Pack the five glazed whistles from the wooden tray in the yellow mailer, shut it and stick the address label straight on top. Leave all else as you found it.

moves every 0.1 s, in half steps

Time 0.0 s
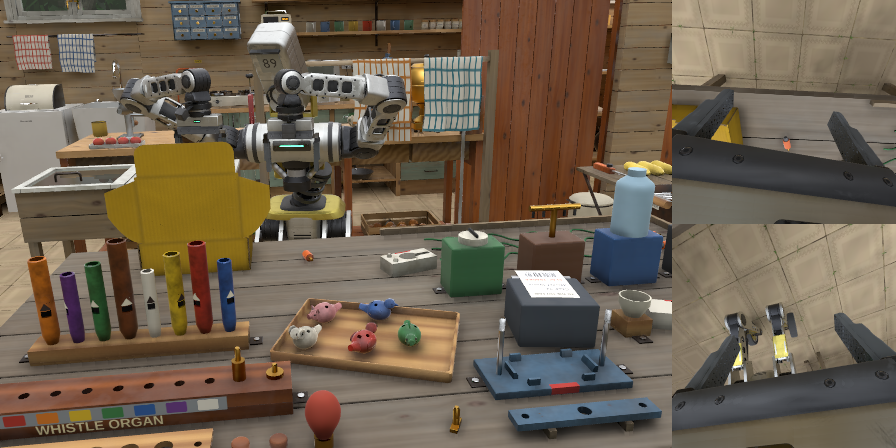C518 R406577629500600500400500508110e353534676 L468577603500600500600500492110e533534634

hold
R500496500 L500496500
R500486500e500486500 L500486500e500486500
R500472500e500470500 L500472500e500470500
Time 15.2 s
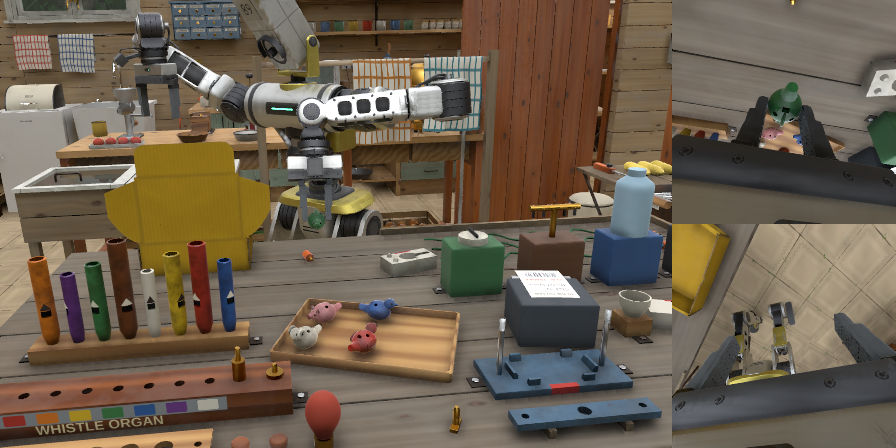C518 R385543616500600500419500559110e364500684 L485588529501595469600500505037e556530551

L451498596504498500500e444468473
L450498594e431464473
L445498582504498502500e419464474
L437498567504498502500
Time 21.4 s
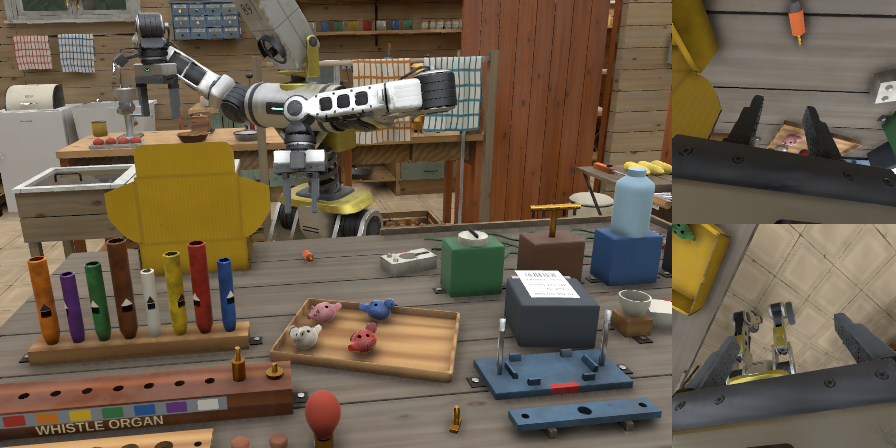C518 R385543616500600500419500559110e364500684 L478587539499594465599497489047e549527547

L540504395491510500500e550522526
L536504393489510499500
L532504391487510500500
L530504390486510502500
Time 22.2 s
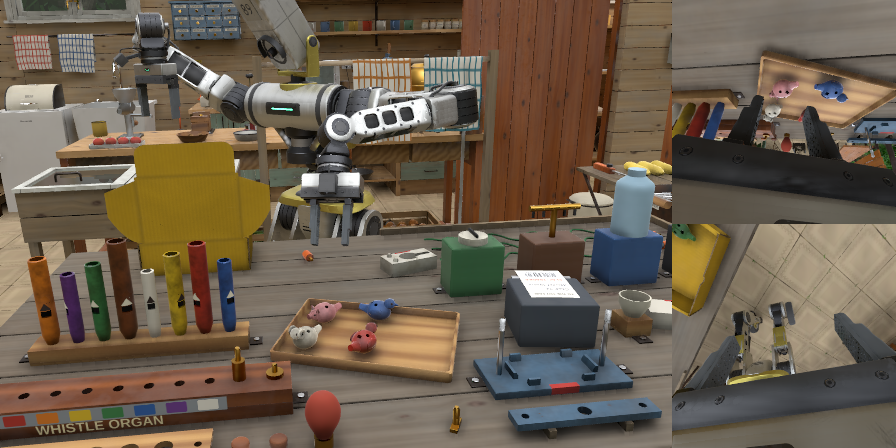C518 R385543616500600500419500559110e364500684 L492589492492586450597495476047e560534553

L526502390485510504500
L526502390485510504500e480496486
L525502392485510504500e475492483
L525502392485510504500
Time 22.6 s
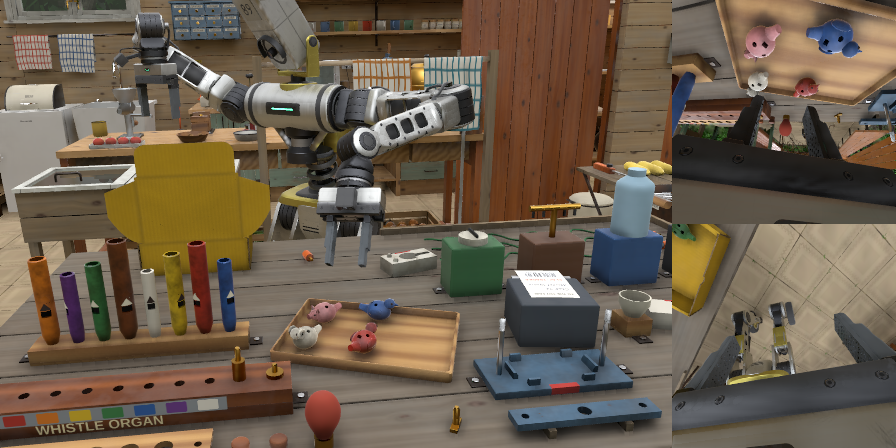C518 R385543616500600500419500559110e364500684 L498590471486581443595495470047e557534551

L524506394488510503500
L519516405488508503500
L512526424489506504500
L506536456
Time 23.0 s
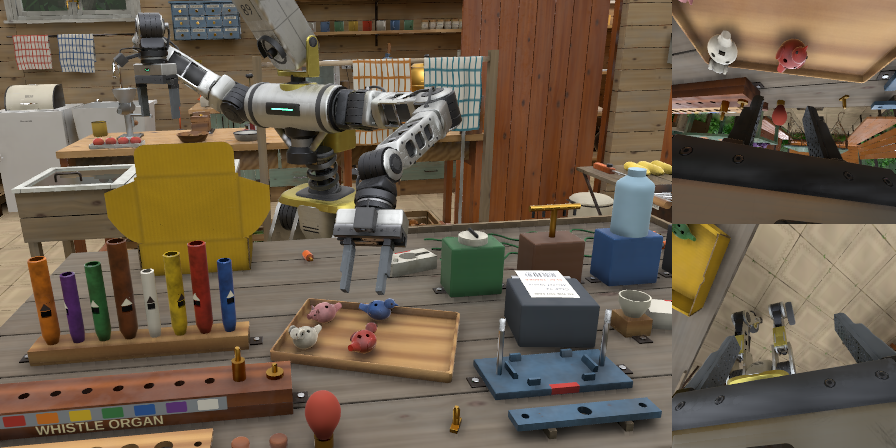C518 R385543616500600500419500559110e364501684 L504594448481575437593493464047e548536545

L499538484497502501500
L494526499
hold
hold
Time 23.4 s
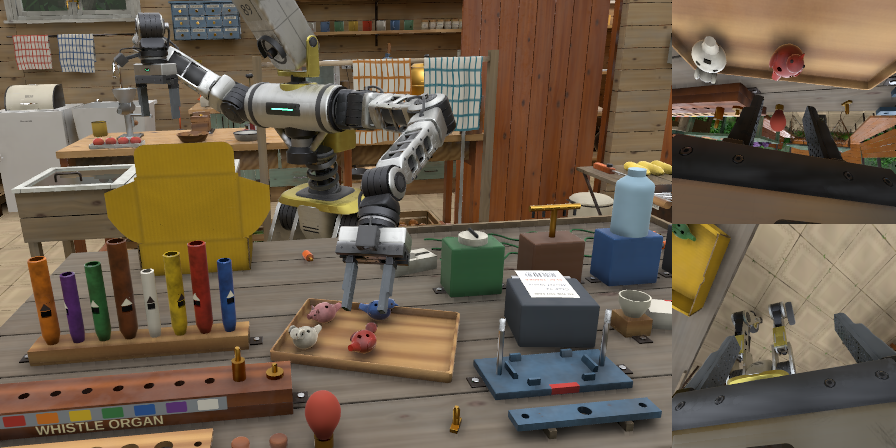C518 R385543616500600500419500559110e364501684 L504599446480574436593493463047e546539544

hold
hold
L500500500
L500506500499498502504
L498518499501496503500
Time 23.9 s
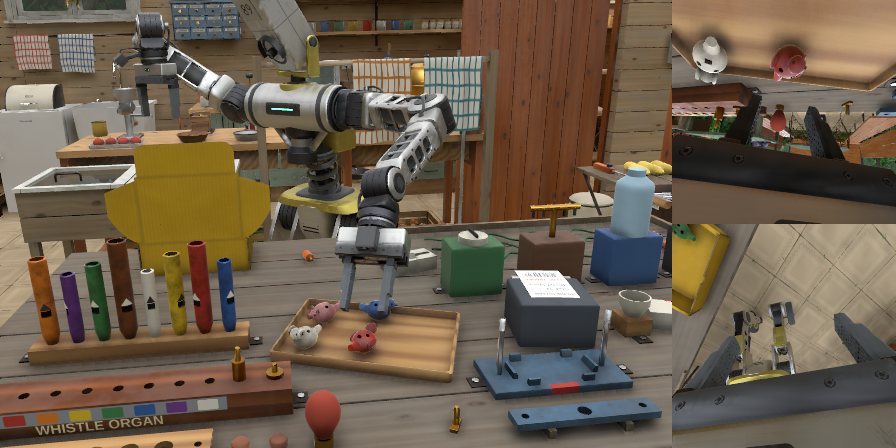C518 R385543616500600500419500559110e364501684 L504599446480574436593494464051e546539544

L498538499503496504503
L498556499501496503500
L500560500501496503500
L500548500
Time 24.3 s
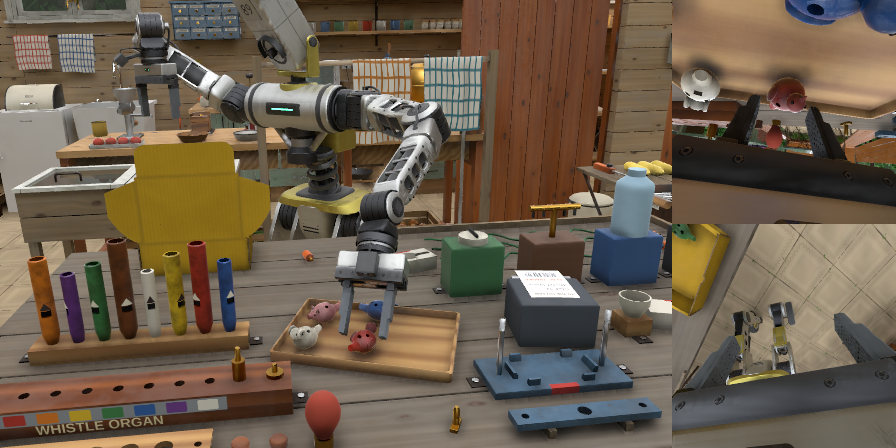C518 R385543616500600500419500559110e364501684 L503611446480574436594496467054e542543543

L500532500
L500520500
L500510500
hold
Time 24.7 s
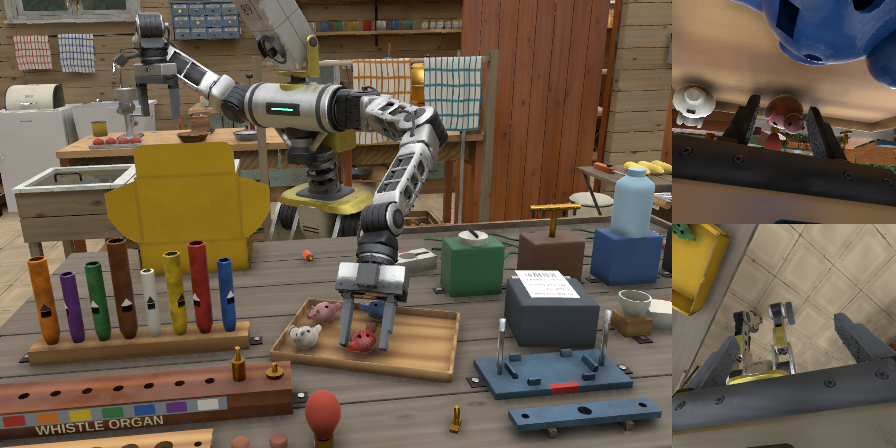C518 R385543616500600500419500559110e364501684 L504615446480574436594496467054e541545542

hold
L500500500500500500495
hold
L500500500500500500495
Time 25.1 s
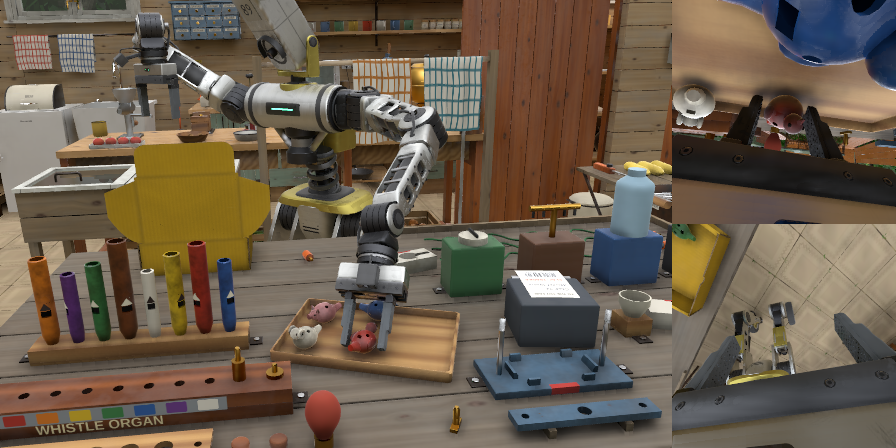C518 R385543616500600500419500559110e364501684 L504615446480574436594496467049e541545542

hold
L500500500500500500495
hold
L500500500500500500495
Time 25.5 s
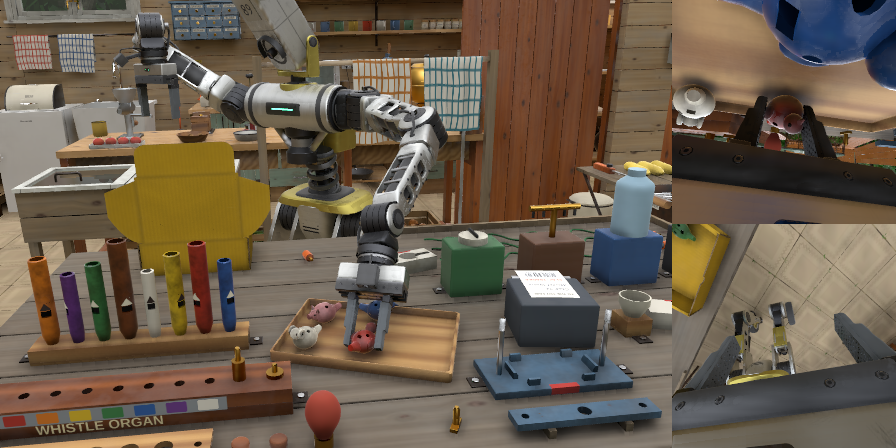C518 R385543616500600500419500559110e364501684 L504615446480574436594496467035e541545542

hold
L500500500500500500495
hold
L500500500500500500495
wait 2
L500482500
L500460500
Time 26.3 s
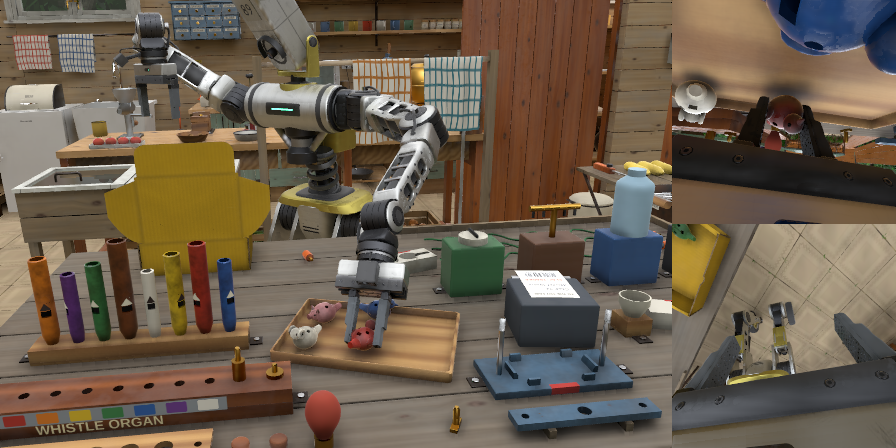C518 R385543616500600500419500559110e364501684 L504614446480574436594496467035e541545542

L499428502
L498408504e522460509
L497408516503500499500e527458513
L493422532504498500500
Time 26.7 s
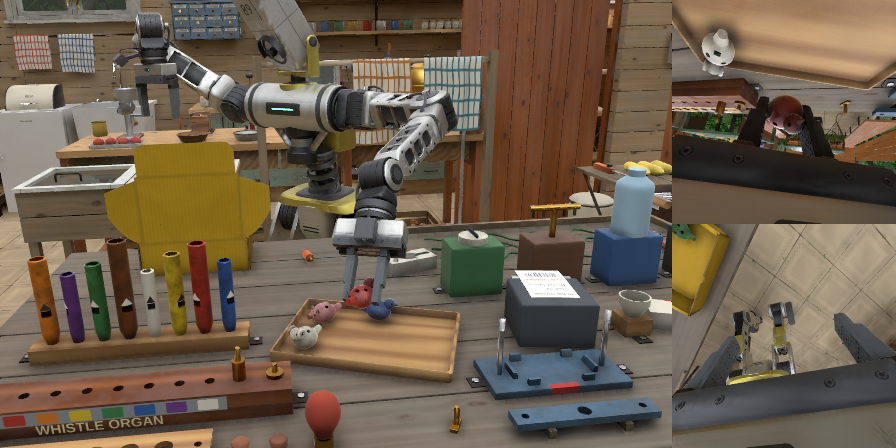C518 R385543616500600500419500559110e364500684 L503596448481575436594496467035e546537545

L486444553507496499500
L481466571510494498500
L477484589512492497500
L473496602512490497500
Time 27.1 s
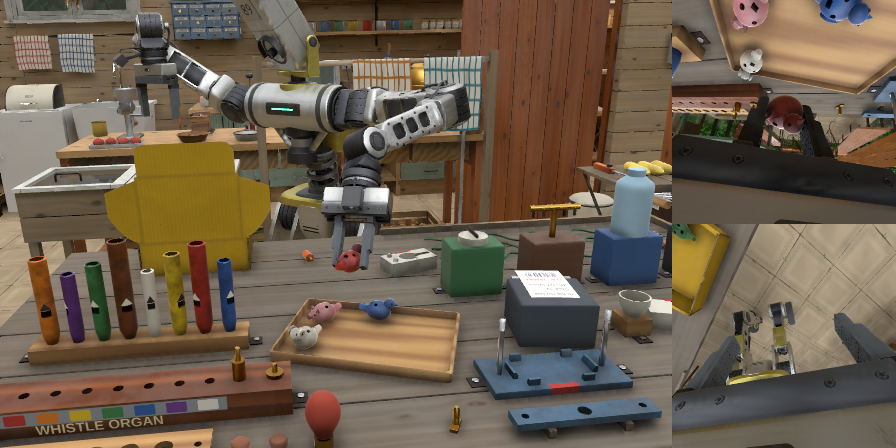C518 R385543616500600500419500559110e364501684 L499587463484579441596497471035e555533549

L472502609514490498500
L471504610515492496500
L471504610515492496500
L470504610516490499500e505494504
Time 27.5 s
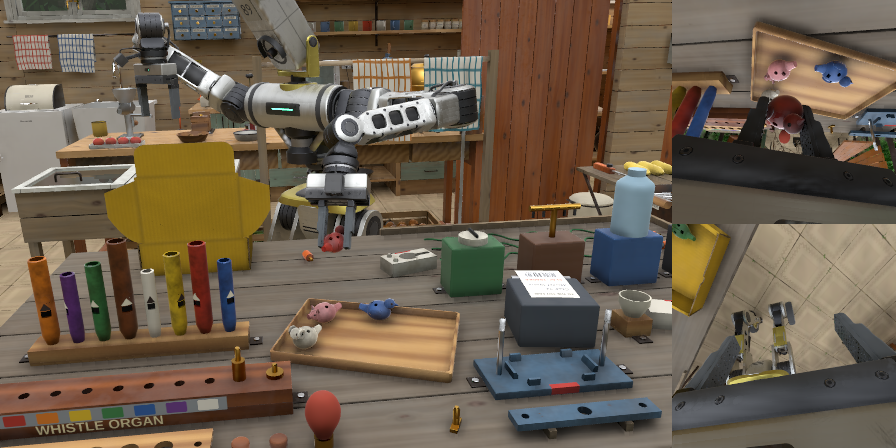C518 R385543616500600500419500559110e364501684 L493588486490585447597497477035e560534553

L470504610516490499500e501488503
L469504611517492497500
L470502612517492497500
L470502610514490498500
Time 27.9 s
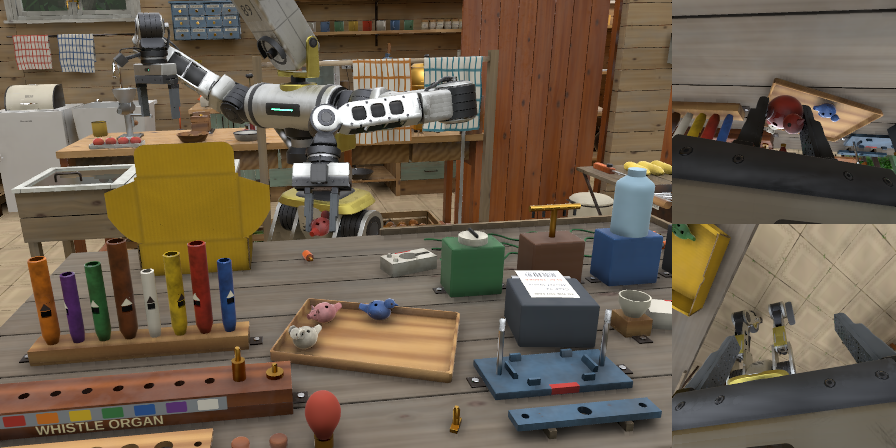C518 R385543616500600500419500559110e364501684 L486588512495590457599498485035e560532553

L467502611514490498500
L465502610514492498500
L463500609513492500500
L460498607512490499500
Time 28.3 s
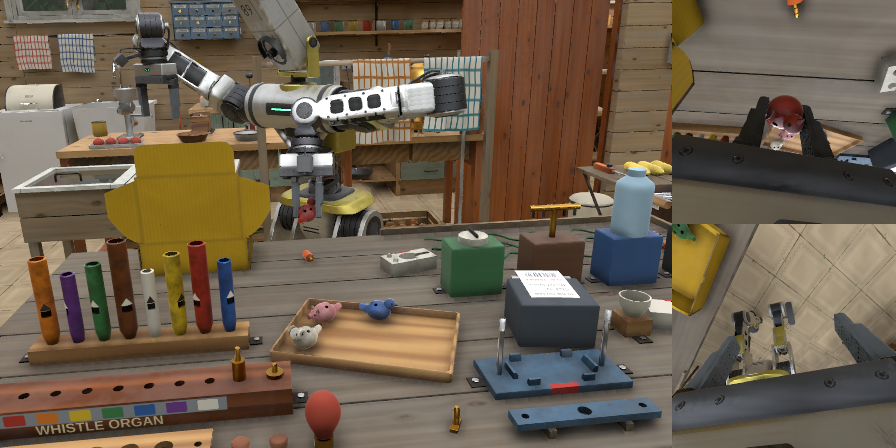C518 R385543616500600500419500559110e364501684 L479587536498594465600498491035e553528549

L455498598509490500500e424460473
L449498588506492501500
L439500571502492501500
L429502550498490499500
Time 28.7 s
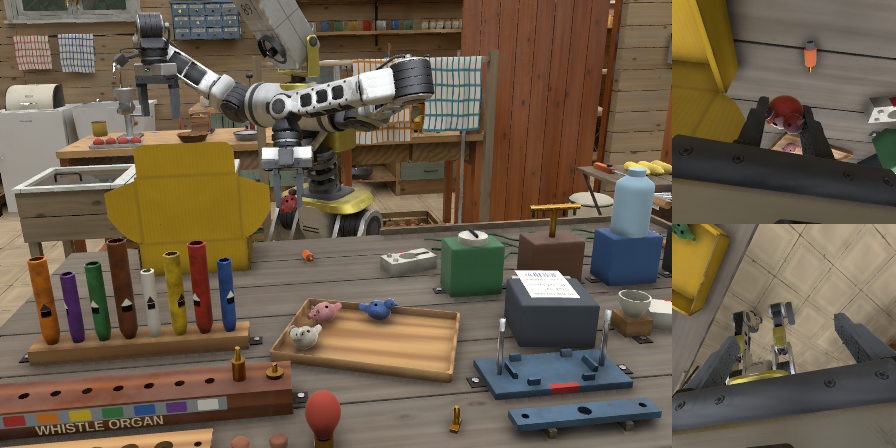C518 R385543616500600500419500559110e364500684 L467587553501594467600498498035e534520543

L418502527494490499500
L411502510489492499500e378478499
L401504493486492498500
L396506481483492498500
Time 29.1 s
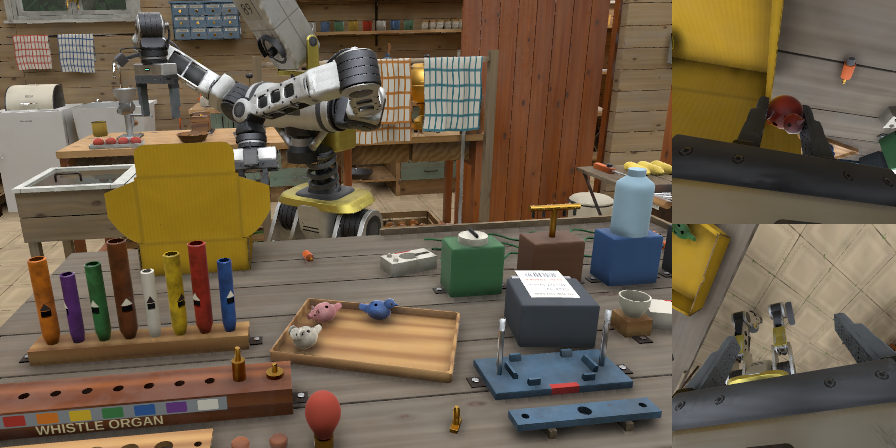C518 R385543616500600500419500559110e364500684 L447588554506591459600496506035e508515543

L393506478483494498500
L394504476481494498500
L395504474481494498500
L401506475483494498500
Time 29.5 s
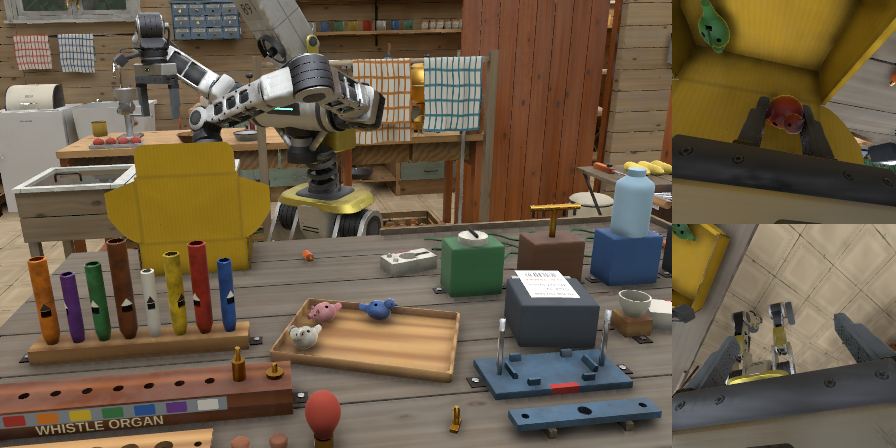C518 R385543616500600500419500559110e364500684 L425589549510585448599495512035e484518549

L431510482487496500500
L461512488491498500500
L486508493
hold
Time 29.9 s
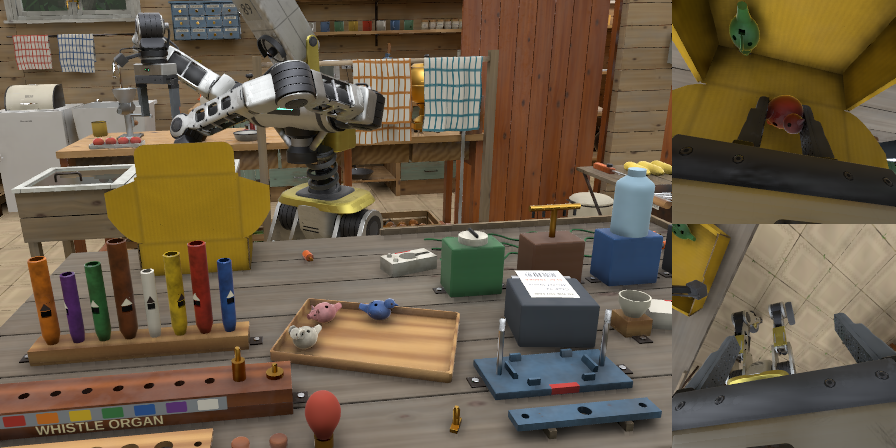C518 R385543616500600500419500559110e364500684 L417591547511582444599495514035e474521554

L501500498
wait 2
L500500500
L500506500
L500518500
L500540500
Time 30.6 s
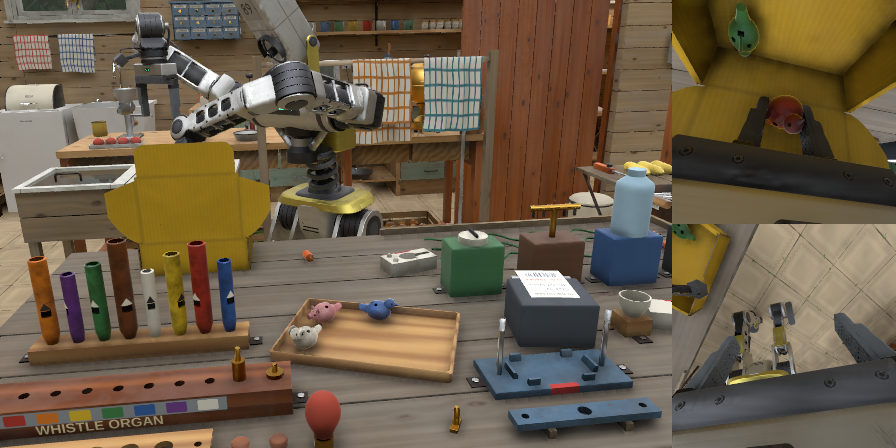C518 R385543616500600500419500559110e363500684 L417592547511582444599496513035e474522553

L500562500
L500576500
L500582500
L502568501
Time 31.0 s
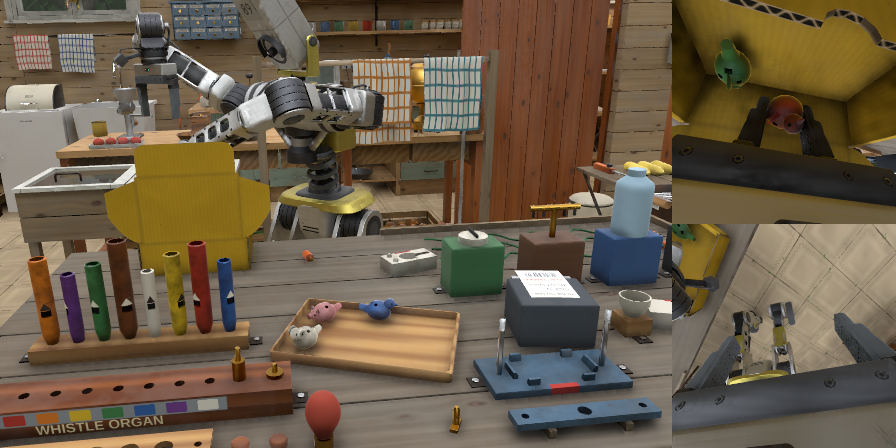C518 R385543616500600500419500559110e363500684 L417608547512582444599495513035e471531553

L500544500
L500524500
L500514500
L500508500500500500512
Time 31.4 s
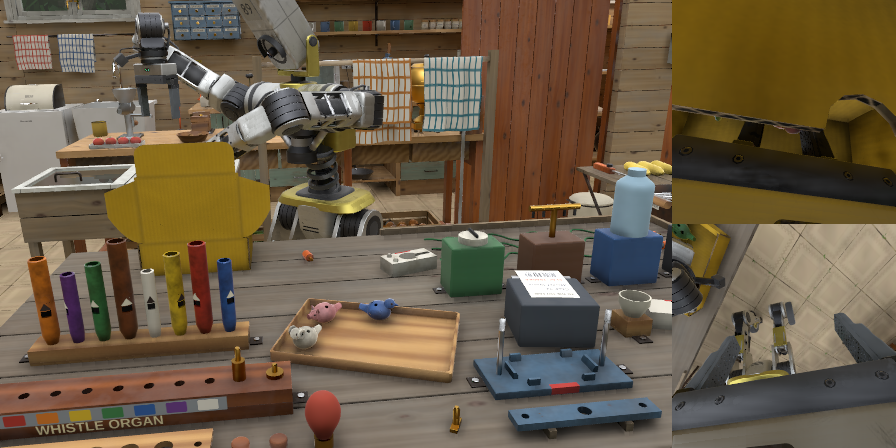C518 R385543616500600500419500559110e363500684 L417615547511582444599496513035e470535554

hold
hold
hold
hold
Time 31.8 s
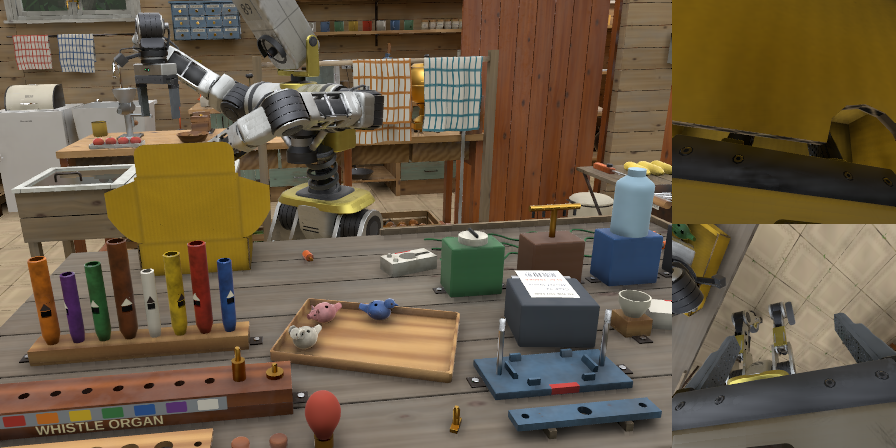C518 R385543616500600500419500559110e363500684 L417615547511582444599496513047e469535554

hold
hold
L500482500
L500458500
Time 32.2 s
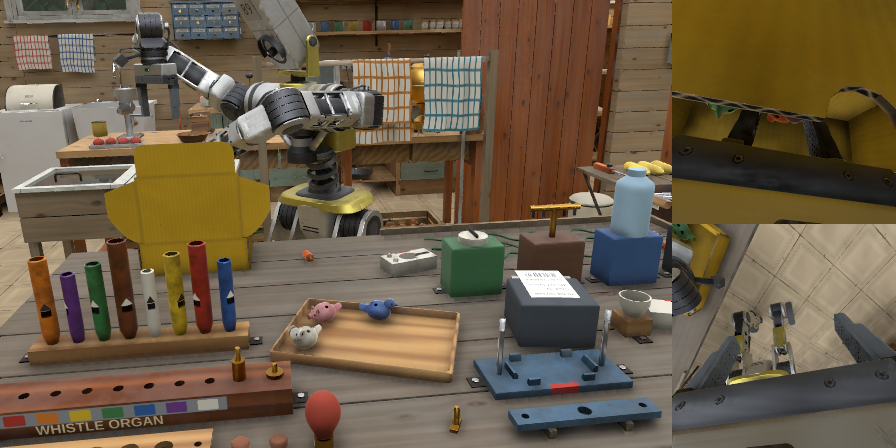C518 R385543616500600500419500559110e363500684 L417612547511582444599496513047e470534554

L500428500
L502406501
L508400502
L518408504502500501500
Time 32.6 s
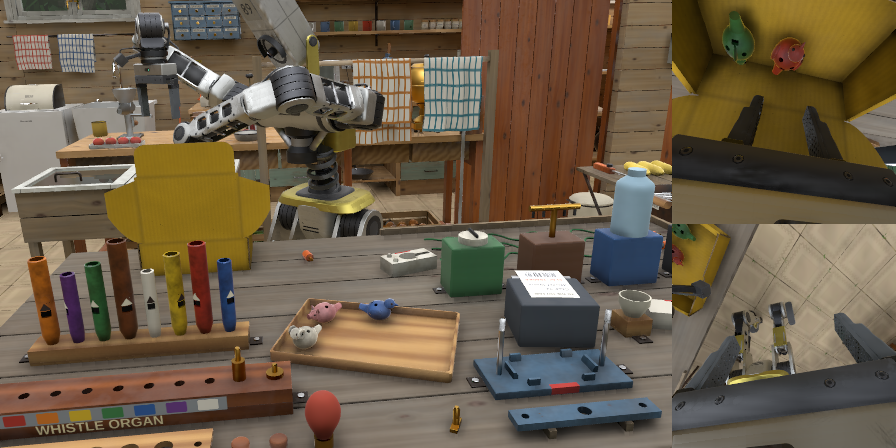C518 R385543616500600500419500559110e363500684 L418596547511582444599496513047e474524553

L540432508508504502500e551448487
L564458515513506502500
L588482520516506503500
L601498524519508502500
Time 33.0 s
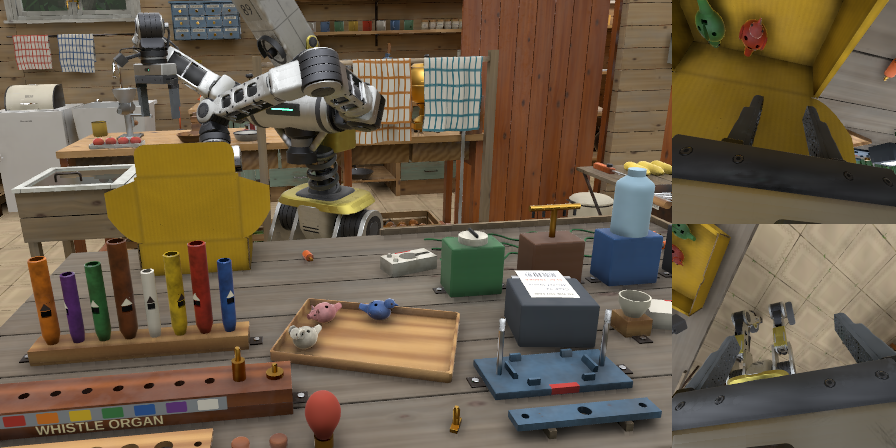C518 R385543616500600500419500559110e364501684 L434585551506587452600497508047e489515548

L608504525519508502500
L606504524519508502500
L604506519519508502500
L602506509517508502500
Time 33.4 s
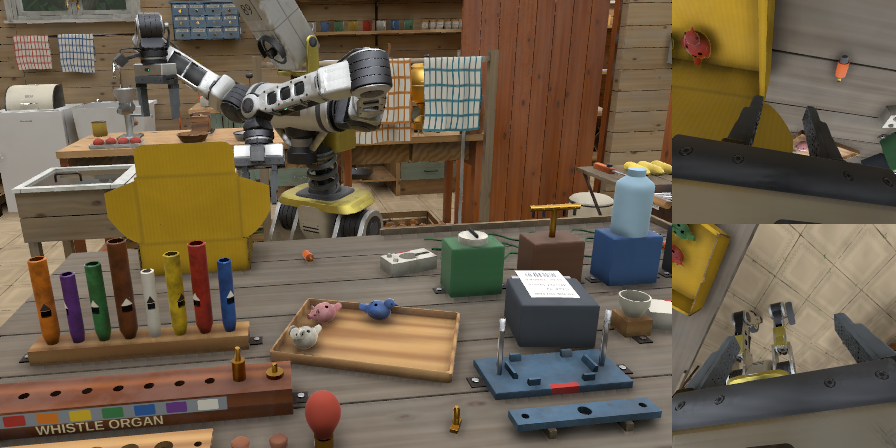C518 R385543616500600500419500559110e364501684 L456586555501593464600499501047e513516542

L593506491515510501500
L584506474511510501500
L572506452506510501500e616532522
L562506432502510501500e601530531
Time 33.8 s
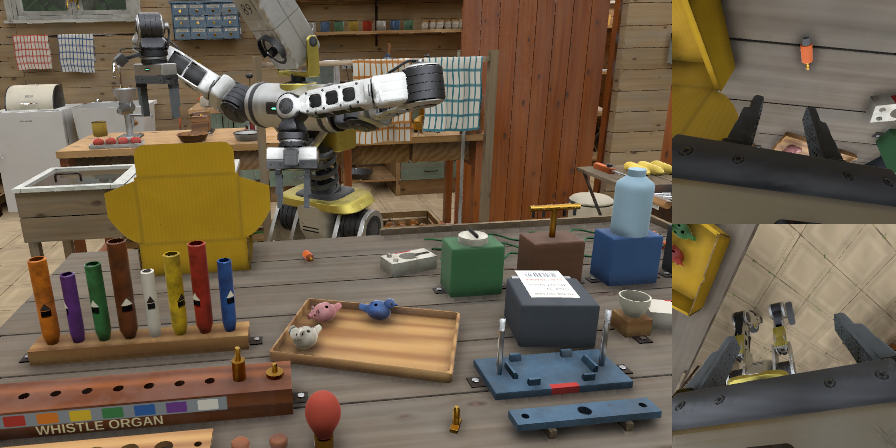C518 R385543616500600500419500559110e364500684 L472587550498595470600500494047e541522545

L547504412498510499500e580534527
L538506398496510500500e561534525
L529506394494510499500
L521506392491510500500
